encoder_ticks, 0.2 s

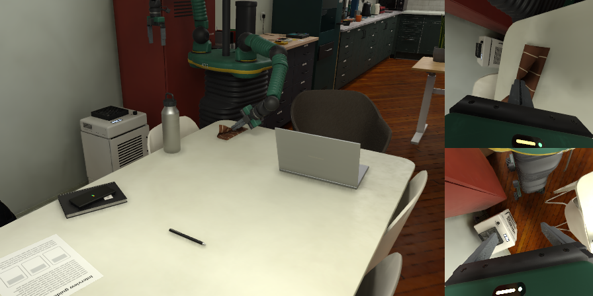R joints -5 0 -6 108 0 73 -1, 402 -200 399, 0 0 -100, 0 100 0, 110. L joints 77 89 42 62 -10 75 -41, 403 432 34, 15 -77 -62, -12 61 -78, 2. Torso joints 649. Base. Camera 1806 1739 739, -65 -65 -39, -71 71 0
1986,2047,1977,3271,2048,2874,2039,110,2924,3061,2527,2756,1932,2900,1587,2,649,0,0,2048

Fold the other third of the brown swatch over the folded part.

1986,2047,1976,3272,2048,2873,2038,110,2913,3087,2521,2700,1930,2928,1574,0,649,0,0,2048
